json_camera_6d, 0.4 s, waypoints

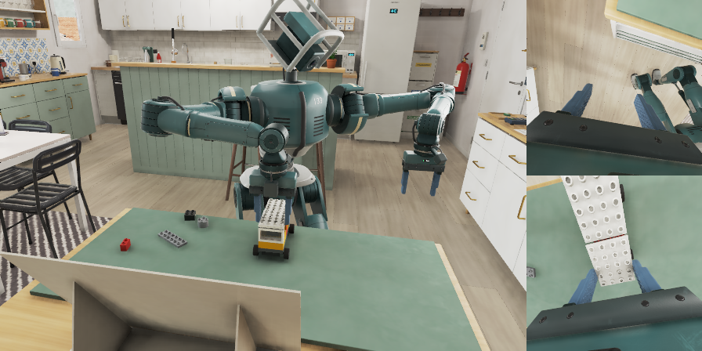R 24 107 897, 0 93 36, 98 7 -16, 63. L 481 46 1098, -1 93 37, -99 -7 16, 75. Base. Camera 546, 1 -93 -36
{"right": {"position": [0.024, 0.107, 0.897], "rotation": [0.176, -0.356, 0.918, 0.984, 0.068, -0.162], "gripper": 0.063}, "left": {"position": [0.481, 0.046, 1.098], "rotation": [-0.172, 0.366, -0.915, -0.985, -0.069, 0.158], "gripper": 0.075}, "base": [0.000, 0.000, 0.000]}

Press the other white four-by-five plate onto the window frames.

{"right": {"position": [0.024, 0.111, 0.898], "rotation": [0.185, -0.356, 0.916, 0.983, 0.071, -0.171], "gripper": 0.052}, "left": {"position": [0.481, 0.047, 1.098], "rotation": [-0.172, 0.366, -0.914, -0.985, -0.069, 0.158], "gripper": 0.075}, "base": [0.000, 0.000, 0.000]}
